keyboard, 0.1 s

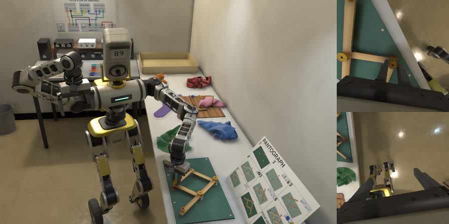R -344 578 971, 0 100 0, -87 0 -49, 110. L 80 941 957, 0 100 0, -83 0 56, 23. Base. Camera 999, 2 51 86, 100 -5 0

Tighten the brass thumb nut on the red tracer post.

L> f2 e1 x23
